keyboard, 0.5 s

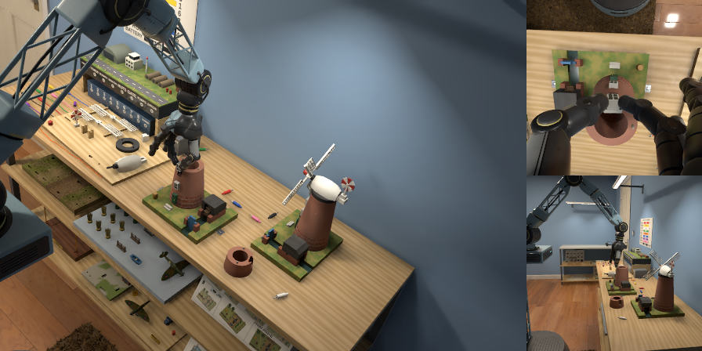R -106 912 1266, -5 99 -12, -77 3 63, 12, tips 0 -20 175, 30 95 176, 0 15 176, -30 94 176. Base. Camera 1106, 11 58 80, 98 -18 0

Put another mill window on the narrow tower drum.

> d2 f2 s3 i3 j4 x12
